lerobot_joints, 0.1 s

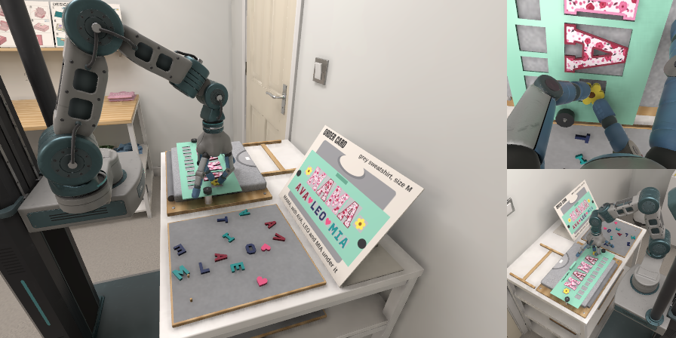R joints 85 -102 15 115 0 50 57, 405 -60 74, 0 0 -100, 77 -64 0, 12, tips 0 -15 157, 112 0 147, 0 16 158, -112 0 147. Torso joints 577. Base. Camera 307 -775 507, 26 83 -49, 96 -28 2
{"j1.pos": 84.6, "j2.pos": -102.2, "j3.pos": 15.1, "j4.pos": 114.8, "j5.pos": -0.3, "j6.pos": 50.1, "j7.pos": 57.5, "grip.pos": 8, "thumb_x.pos": 0.0, "thumb_y.pos": -15.2, "thumb_z.pos": 157.4, "index_x.pos": 112.4, "index_y.pos": 0.0, "index_z.pos": 147.2, "middle_x.pos": 0.0, "middle_y.pos": 15.9, "middle_z.pos": 157.8, "ring_x.pos": -112.4, "ring_y.pos": 0.0, "ring_z.pos": 147.3, "t1.pos": 576.6, "forward.pos": 0.0, "left.pos": 0.0, "turn_left.pos": 0.0}

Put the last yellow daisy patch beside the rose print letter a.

{"j1.pos": 84.5, "j2.pos": -102.1, "j3.pos": 15.4, "j4.pos": 114.7, "j5.pos": -0.3, "j6.pos": 49.9, "j7.pos": 58.3, "grip.pos": 0, "thumb_x.pos": 0.0, "thumb_y.pos": -12.6, "thumb_z.pos": 156.3, "index_x.pos": 112.0, "index_y.pos": 0.0, "index_z.pos": 147.5, "middle_x.pos": 0.0, "middle_y.pos": 10.2, "middle_z.pos": 155.3, "ring_x.pos": -112.0, "ring_y.pos": 0.0, "ring_z.pos": 147.5, "t1.pos": 576.6, "forward.pos": 0.0, "left.pos": 0.0, "turn_left.pos": 0.0}
